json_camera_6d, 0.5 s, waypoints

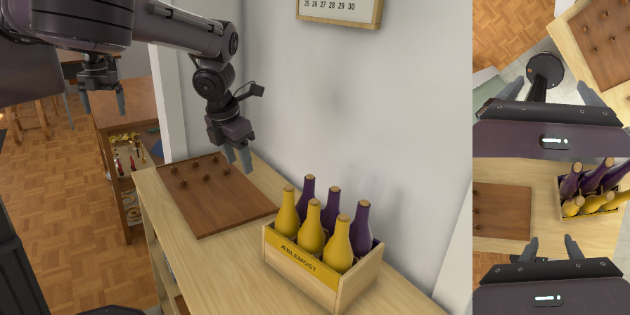R 7 11 773, 24 78 58, 59 35 -72, 53. L -413 -147 1071, 3 89 46, 98 8 -20, 110. Base. Camera 660, -3 -88 -47
{"right": {"position": [0.007, 0.011, 0.773], "rotation": [0.771, -0.512, 0.379, 0.591, 0.355, -0.724], "gripper": 0.053}, "left": {"position": [-0.413, -0.147, 1.071], "rotation": [0.214, -0.458, 0.863, 0.977, 0.077, -0.201], "gripper": 0.110}, "base": [0.000, 0.000, 0.000]}

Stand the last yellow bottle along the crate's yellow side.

{"done": true}
